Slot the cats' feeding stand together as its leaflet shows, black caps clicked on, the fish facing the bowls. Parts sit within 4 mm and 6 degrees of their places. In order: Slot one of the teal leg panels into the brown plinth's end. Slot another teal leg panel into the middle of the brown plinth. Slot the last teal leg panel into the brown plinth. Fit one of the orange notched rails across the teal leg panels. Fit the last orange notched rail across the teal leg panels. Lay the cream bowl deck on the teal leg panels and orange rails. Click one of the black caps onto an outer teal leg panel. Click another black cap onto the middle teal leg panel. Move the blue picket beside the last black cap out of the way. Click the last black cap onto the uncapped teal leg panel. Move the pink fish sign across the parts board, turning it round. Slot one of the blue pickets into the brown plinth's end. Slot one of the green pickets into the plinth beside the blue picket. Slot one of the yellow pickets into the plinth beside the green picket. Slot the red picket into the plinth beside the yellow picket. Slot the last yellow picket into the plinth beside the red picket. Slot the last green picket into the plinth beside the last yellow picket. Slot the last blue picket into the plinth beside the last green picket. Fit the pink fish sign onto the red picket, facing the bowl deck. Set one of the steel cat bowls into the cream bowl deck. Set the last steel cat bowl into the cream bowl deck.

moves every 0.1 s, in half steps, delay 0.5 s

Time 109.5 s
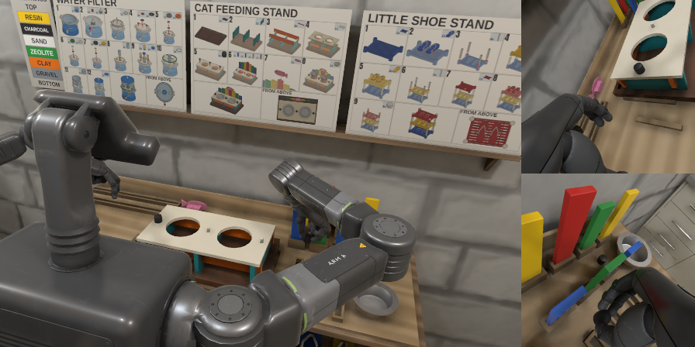C528 R535658459484598508598514514013t515533623i524561625m506562625r490542556l478541551e560608385 L391641472500600500412500452070t515496625i523411626m506410626r490460566l478461560e315607409

R455468496500462500500e498482501
R455468496500460500500e498482501
R457472495500462500500e497486503
R455476496501462502500e497490503
R456478498501462502500
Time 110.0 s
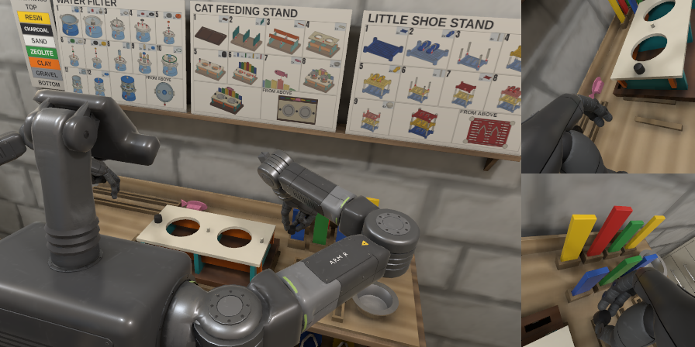C528 R524650459482598503587514547013t515533624i524561625m506562625r490543556l478542551e560605384 L391641472500600500412500452070t515496625i523411626m506410626r490460566l478461560e315607409

R458480497500462500500
R455486496500462500500
R455488496500462500500
R458492497501462502500
R455494496501462502500
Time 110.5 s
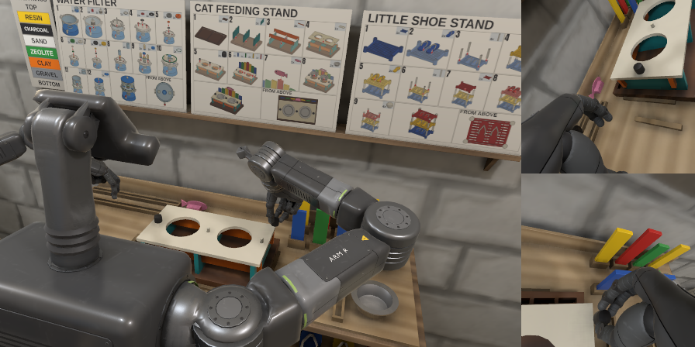C528 R512643458483598496566514573013t515533624i524561625m506562625r490543556l478542551e559602385 L391641472500600500412500452070t515496625i523411626m506410626r490460566l478461560e315607409

R455496496500462500500
R455496496500462500500
R458496497501462502500
R458498497502462501500e491500511
R457498495502462501500
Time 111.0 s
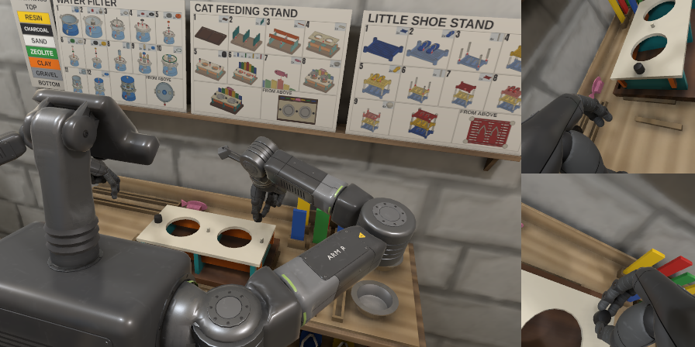C528 R500641458485598490537515592013t515533624i524561625m506562625r490543556l478542551e558602387 L391641472500600500412500452070t515496625i523411626m506410626r490460566l478461560e315607409

R455498496500462500500
R455498496500462500500
R455498496500462500500
R455498496501462502500
R457498495501462502500
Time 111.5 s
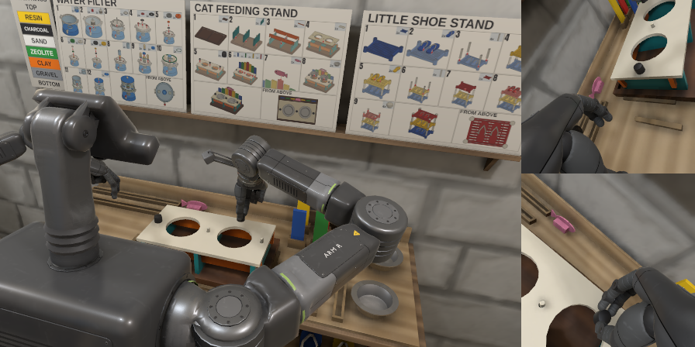C528 R489641457489598487504514599013t515533624i524561625m506562625r490543556l478542551e555602390 L391641472500600500412500452070t515496625i523411626m506410626r490460566l478461560e315607409

R457500495501462502500
R459504495500464500500
R468518496500472500500e482508517
R479526498500482500500
R491520496500492500500
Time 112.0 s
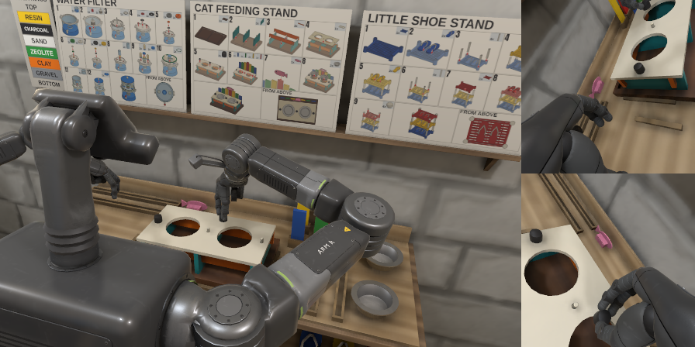C528 R477641456494598483470514594013t515533624i524561625m506562625r490543556l478542551e551604396 L391641472500600500412500452070t515496625i523411626m506410626r490460566l478461560e315607409

hold
hold
hold
R499502496506500500500
R499506496510500499500
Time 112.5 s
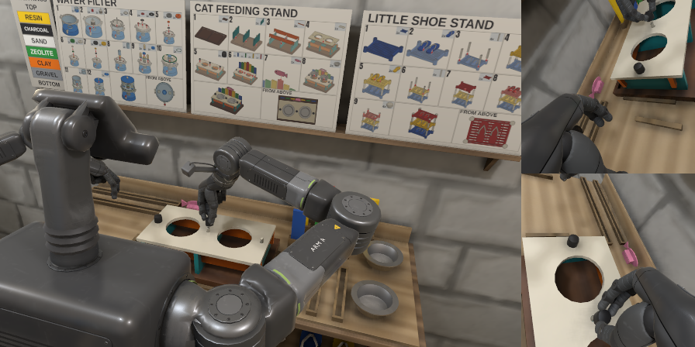C528 R470645456498598482451515586013t515533624i524561625m506562625r490543556l478542551e547607399 L391641472500600500412500452070t515496625i523411626m506410626r490460566l478461560e315607409

R499506496508500498500
R501504498
hold
R501504498
R501504498
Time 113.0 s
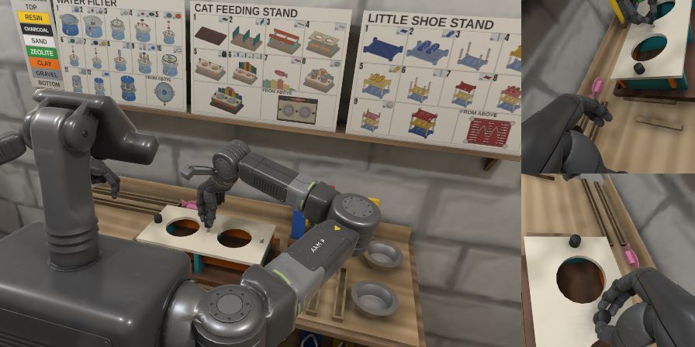C528 R469646456498599486451512586013t515533624i524561625m506562625r490543556l478542551e548607399 L391641472500600500412500452070t515496625i523411626m506410626r490460566l478461560e315607409

R501506498
R501508498
R501510498
R501512498
R501514498
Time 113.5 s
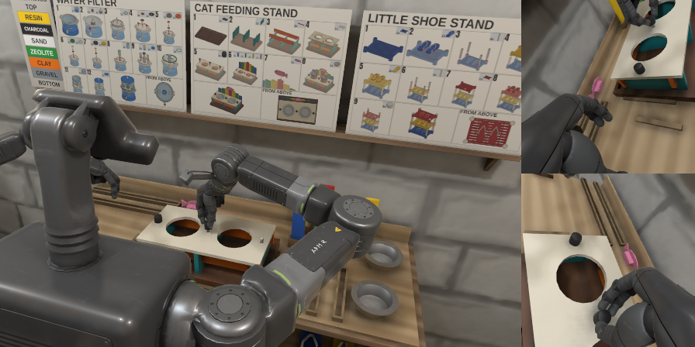C528 R469648456499599487451511586013t515533624i524561625m506562625r490543556l478542551e548608399 L391641472500600500412500452070t515496625i523411626m506410626r490460566l478461560e315607409

R501516496
R501520496t502520493i498491497m500490496
R501522498t502522492i498490497m500489496
R503524497t502525490i498488496m500488495
Rt503525490
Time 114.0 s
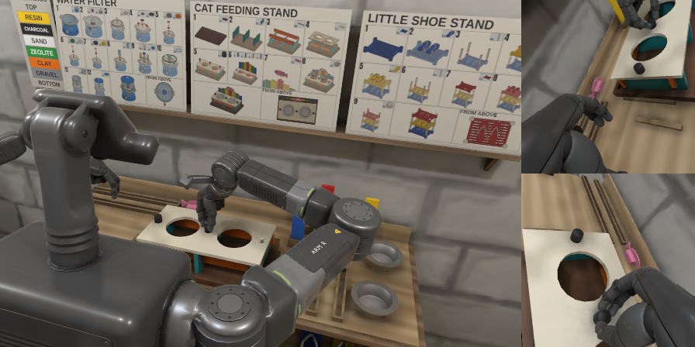C528 R469650456499599487451511586013t515533624i524560625m506561625r490543556l478542551e548609398 L391641472500600500412500452070t515496625i523411626m506410626r490460566l478461560e315607409

hold
R503514497
R503508497
R503502497
R503496497
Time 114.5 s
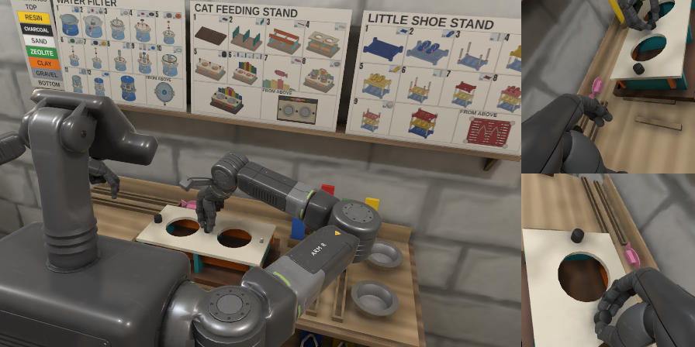C528 R469651456498599488451509587012t515533624i524560625m506561625r490543556l478542551e548610398 L391641472500600500412500452070t515496625i523411626m506410626r490460566l478461560e315607409

R503494497
R501492498
Rt502517494i498492497m500491496
Rt502518494m500490496
Rt502520492i498490496m500489495
Rt502523491i498488496m500488494
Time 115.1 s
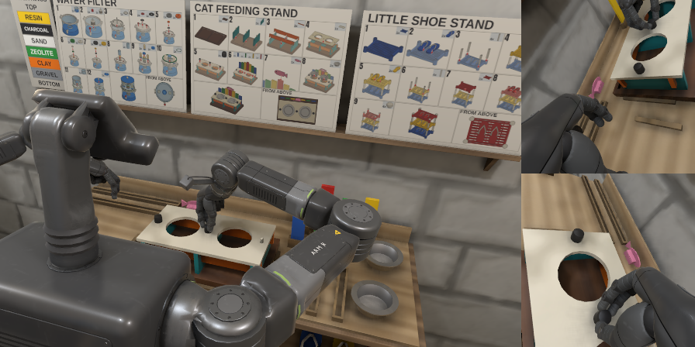C528 R469650456499599487451511586012t515533624i524560625m506562625r490543556l478542551e548610399 L391641472500600500412500452070t515496625i523411626m506410626r490460566l478461560e315607409

Rt503524490m500487494
hold
R501494498
R501492498
R501490498
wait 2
R501496498
hold
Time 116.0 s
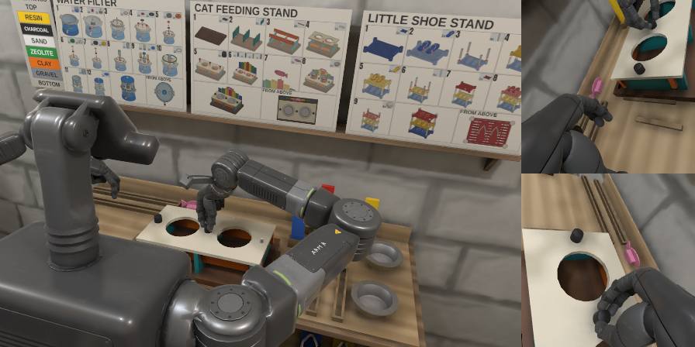C528 R469650456499599487451511586012t516534624i524560625m506562625r490543556l478542551e548609399 L391641472500600500412500452070t515496625i523411626m506410626r490460566l478461560e315607409

Rt501518494i498491497m499490496
R501500498t500506498i499497499m500496499
R501502498t500499500i500501500m500501500
Rt500499500i500501500
R501496498t500499500i500502500m500502500
R501492498t500498500i500502500m500503500
R503482497t500494500i500506500m500506500r500499501l500499501
R510458497502502499500t500493500i500507500m500506500r500499502
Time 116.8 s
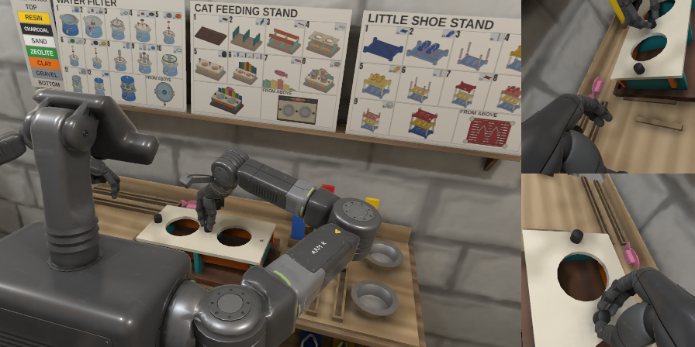C528 R469650456499599487451511586013t516533624i524561625m506562626r490543556l478542551e548610399 L391641472500600500412500452070t515496625i523411626m506410626r490460566l478461560e315607409

R525440499502504499500r500498506l501498505e511466489
R559452502506512500500i499503500r500499504l501499504e531474469
R592480504508522500500r500497505l501498506e548492449
R611496505510526499500r500498503
R614498506512526499500r500499503l500499504
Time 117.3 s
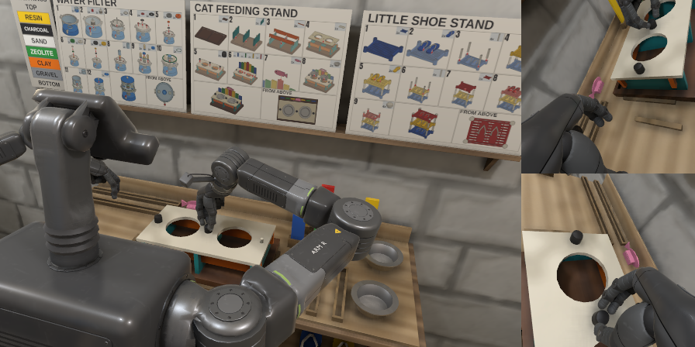C528 R469648456499599487451511586023t516528624i524565625m506567626r490542556l478542551e548608398 L391641472500600500412500452070t515496625i523411626m506410626r490460566l478461560e315607409

R612498507512526499500r500500502
R610500507510528499500
R612498507510528497500r500501502e537506438
R610498507510526497500e530500442
R610498507512526499500
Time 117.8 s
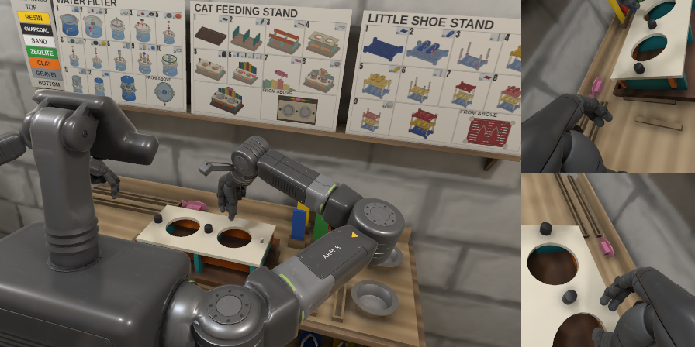C528 R489640458498600494465505594030t515524624i523570625m506570626r490539563l479539558e559606386 L391641472500600500412500452070t515496625i523411626m506410626r490460566l478461560e315607409

R610500507512526499500
R612500507512526499500
R610498507510526497500
R610498507510526499500
R610500507512526499500
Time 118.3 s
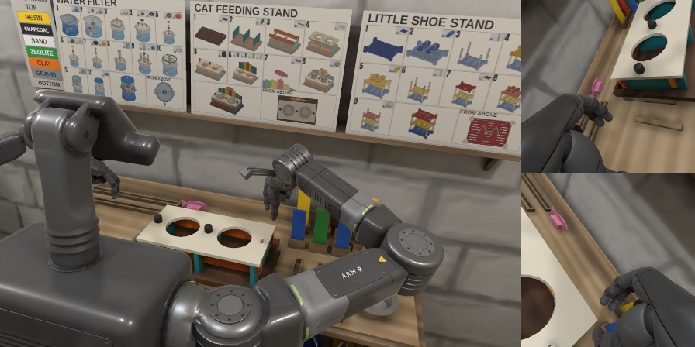C528 R517640460499600504488496599031t515524624i523570625m506570626r490540566l478539560e568607370 L391640472500600500412500452070t515496625i523411626m506410626r490460566l478461560e315606409

R607502506512526499500e509502471
R597510504510524497500e506502478
R565524503508516498500e504506484
R534536501504508499500
R512528499502504499500
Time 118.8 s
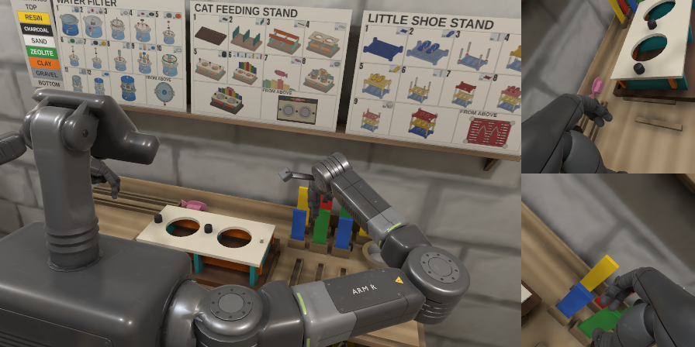C528 R546640463501599513512486598031t515524624i523570625m506570626r490540566l478539560e572610359 L391641472500600500412500452070t515496625i523411626m506410626r490460566l478461560e315606409

hold
hold
hold
hold
R499512498t500501501i500498500m500497500
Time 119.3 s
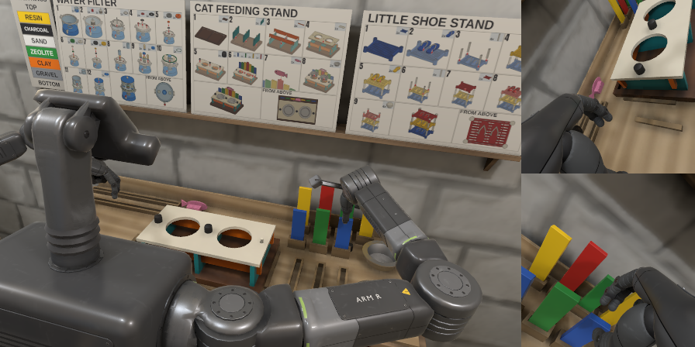C528 R564646464505598519526480595031t515524624i523570625m506570626r490540566l478539560e573611355 L391641472500600500412500452070t515496625i523411626m506410626r490460566l478461560e315607409

R498522499499500498500t500504501i500495500m500494500
R497518497
Rt499506500i500495500m500494500
Rt499506500i500495500m500494500
R499498498t500506500i500495500m500494500
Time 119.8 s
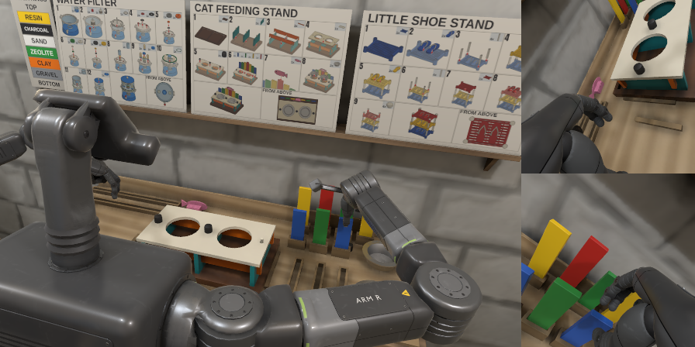C528 R564648465505598519526480594030t515524624i523570625m506570626r490540566l478539560e573612355 L391641472500600500412500452070t515496625i523411626m506410626r490460566l478461560e315607409

Rt500506500i500495500m500494500
Rt500506500i500495500m500494500
Rt500506500i500495500m500494500
Rt500501499i500495500m500499499
Rt500505498i500498499m500497498
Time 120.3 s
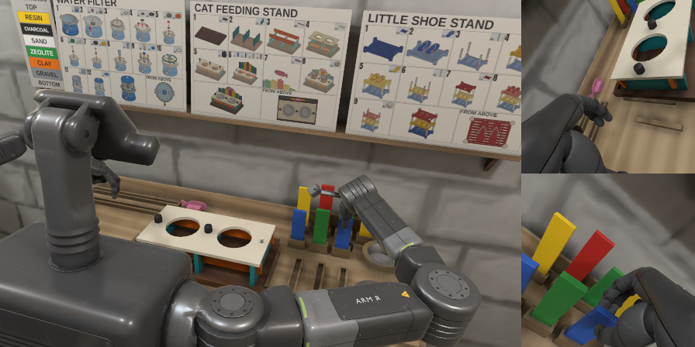C528 R564650464506598519526480594014t515532625i523562625m506560626r490540566l478539560e573613355 L391641472500600500412500452070t515496625i523411626m506410626r490460566l478461560e315607409

R499488498t501511496i499497498m500494497r500500499l501500499
R499468498t502517495i499495498m499492497r500500497l501500497
R499448498500498500500t502518494i499494498m499491496
R501440496500494500500i499493498r500500497
R499454488500486500500r500500497l501501497
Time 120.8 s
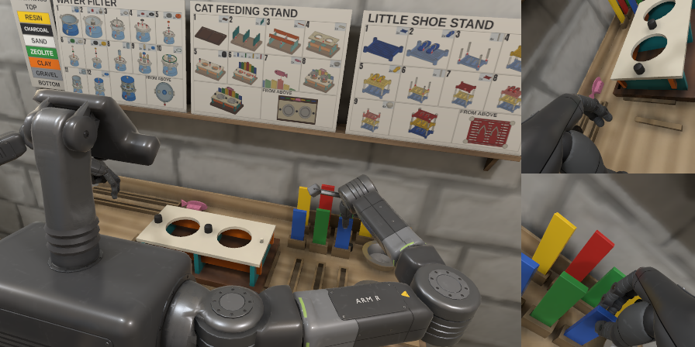C528 R564650464506598519526480594007t515534625i524556626m506557626r490540566l478539560e573613355 L391641472500600500412500452070t515496625i523411626m506410626r490460566l478461560e315607409

R500478479499476498500i498493497
R499494475499466498500r500500497
R499500475498462501500r500500497l500500498
R499500473498462501500
R499500473498462501500t501516495r500501497l500500498
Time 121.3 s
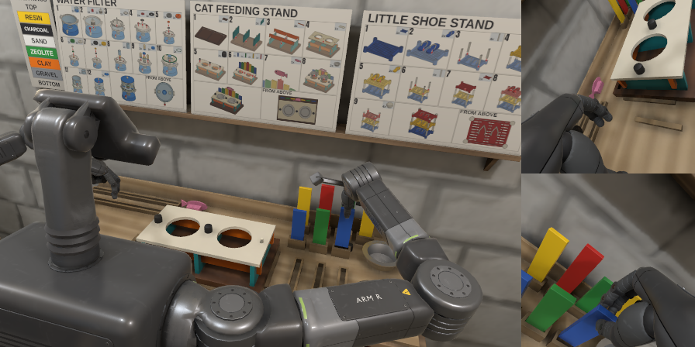C528 R564640464505598519522480596005t515536625i524557626m506556626r490540562l479539556e573610355 L391641472500600500412500452070t515496625i523411626m506410626r490460566l478461560e315607409

R501500473499464498500
R499500473499464498500
R499498473498462499500r499501499l500501499
R499498473498462499500
R499500473498462499500e500498500
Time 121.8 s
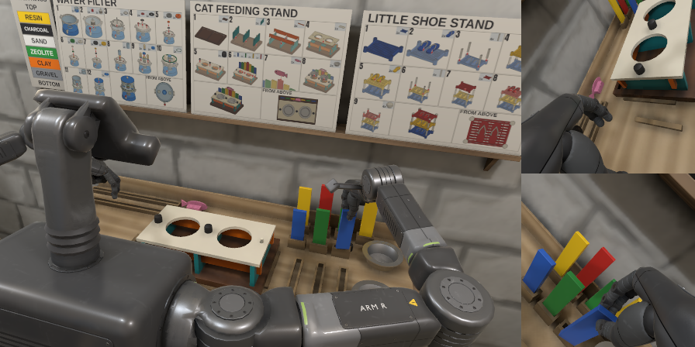C528 R563640457500598518490482598005t515536625i523557625m506556626r491540558l479540553e574611349 L391641472500600500412500452070t515496625i523411626m506410626r490460566l478461560e315607409

R499500473498462501500r500502499l500501499e500494500
R497498476498462501500e499498504
R497500476499462498500e499504511
R497500474499462498500
R499500473498462499500
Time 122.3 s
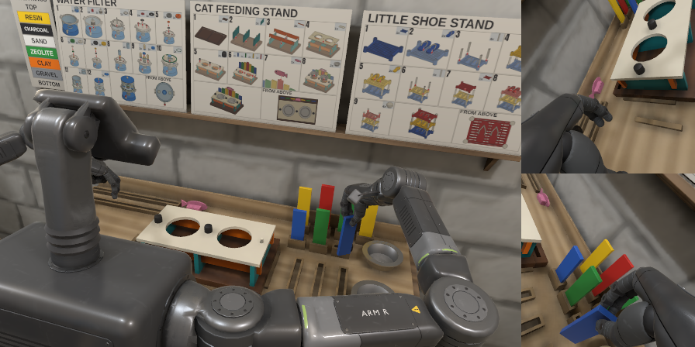C528 R563640451495599516458484589005t515536625i523557625m506556626r490541557l479541551e574611347 L391641472500600500412500452070t515496625i523411626m506410626r490460566l478461560e315607409

R499498473498464499500
R497500474498462499500
R499500473498462499500
R497500476498464499500
R497500476498464499500
